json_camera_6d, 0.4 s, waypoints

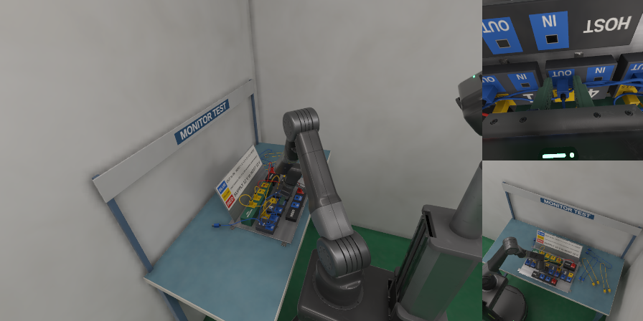R 227 219 1247, -15 76 63, -45 51 -73, 32. Base. Camera 920, -13 -84 -52
{"arm": {"position": [0.227, 0.219, 1.247], "rotation": [0.882, 0.392, -0.261, -0.446, 0.515, -0.733], "gripper": 0.032}, "base": [0.000, 0.000, 0.000]}

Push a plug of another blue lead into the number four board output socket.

{"arm": {"position": [0.231, 0.225, 1.249], "rotation": [0.888, 0.177, -0.424, -0.450, 0.523, -0.724], "gripper": 0.025}, "base": [0.000, 0.000, 0.000]}
